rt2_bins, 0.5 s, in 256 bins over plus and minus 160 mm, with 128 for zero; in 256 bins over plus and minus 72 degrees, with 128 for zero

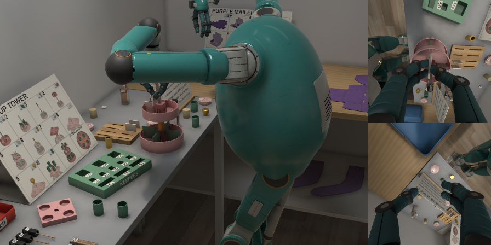R 338 -330 307, -1 0 -100, -72 69 1, 46, tips 0 -32 145, 12 31 147, -12 31 147. L 339 134 215, 0 -7 -100, 100 0 0, 0, tips 0 8 144, 12 -7 146, -12 -7 146. Base. Camera -414 1702 914, 35 -84 -42, -93 -37 -4

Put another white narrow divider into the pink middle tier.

0 128 128 128 128 128 128 162 128 128 128 128 128 128 128 128 128 129 128 126 129 132 129 255 128 129 129 128 129 127 128 129 128 128 128 128
